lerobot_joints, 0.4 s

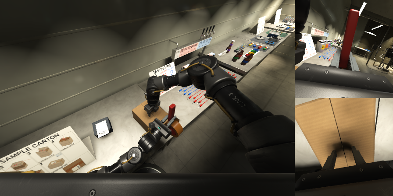R joints 89 -2 -125 79 -55 5 -49, 518 -35 141, 0 0 -100, 68 -74 0, 48. L joints 2 3 -58 103 12 0 8, 415 -146 274, 67 -71 21, -74 -67 11, 22. Torso joints 874. Base. Head 0 50. Camera 126 -1 785, 64 0 -77, 0 -100 0
{"right_j1.pos": 89.0, "right_j2.pos": -2.5, "right_j3.pos": -125.0, "right_j4.pos": 79.0, "right_j5.pos": -55.4, "right_j6.pos": 5.2, "right_j7.pos": -49.3, "right_grip.pos": 43, "left_j1.pos": 2.4, "left_j2.pos": 3.4, "left_j3.pos": -58.3, "left_j4.pos": 102.8, "left_j5.pos": 12.4, "left_j6.pos": 0.4, "left_j7.pos": 8.2, "left_grip.pos": 20, "t1.pos": 873.6, "forward.pos": 0.0, "left.pos": 0.0, "turn_left.pos": 0.0, "pan.pos": 0.1, "tilt.pos": 50.0}

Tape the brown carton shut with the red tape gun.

{"right_j1.pos": 88.3, "right_j2.pos": -2.8, "right_j3.pos": -125.4, "right_j4.pos": 78.1, "right_j5.pos": -55.1, "right_j6.pos": 5.3, "right_j7.pos": -49.6, "right_grip.pos": 43, "left_j1.pos": 3.6, "left_j2.pos": 4.0, "left_j3.pos": -57.7, "left_j4.pos": 106.1, "left_j5.pos": 11.9, "left_j6.pos": -3.1, "left_j7.pos": 7.7, "left_grip.pos": 0, "t1.pos": 873.2, "forward.pos": 0.0, "left.pos": 0.0, "turn_left.pos": 0.0, "pan.pos": 0.0, "tilt.pos": 50.0}
